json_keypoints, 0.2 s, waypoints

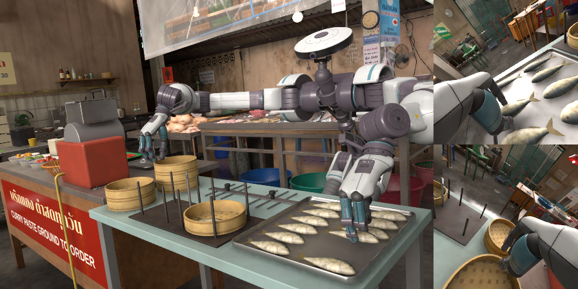R 833 -366 151, -1 1 -100, 100 -1 -1, 18, tips 22 39 153, 30 77 154, 6 77 154. L 882 436 39, 0 -1 -100, -100 -4 0, 15, tips 21 -33 153, 23 -83 154, 9 -54 82. Base. Camera 1598 749 379, -69 -71 -15, -70 71 -11
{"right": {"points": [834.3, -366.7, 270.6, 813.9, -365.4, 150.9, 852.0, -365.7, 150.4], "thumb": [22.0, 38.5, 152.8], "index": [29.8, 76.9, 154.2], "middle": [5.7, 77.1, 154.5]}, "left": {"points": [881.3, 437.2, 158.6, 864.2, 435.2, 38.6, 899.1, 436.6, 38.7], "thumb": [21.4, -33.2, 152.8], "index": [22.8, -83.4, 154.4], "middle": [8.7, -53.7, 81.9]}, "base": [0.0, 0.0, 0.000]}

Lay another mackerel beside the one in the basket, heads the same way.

{"right": {"points": [833.8, -367.1, 270.8, 813.3, -365.7, 151.0, 851.8, -366.0, 150.6], "thumb": [22.0, 38.3, 152.8], "index": [29.7, 76.9, 154.2], "middle": [5.7, 77.2, 154.4]}, "left": {"points": [882.0, 421.3, 196.8, 873.1, 420.7, 76.7, 893.5, 421.4, 76.9], "thumb": [22.4, -44.3, 150.8], "index": [24.1, -72.1, 151.5], "middle": [8.7, -54.7, 79.8]}}
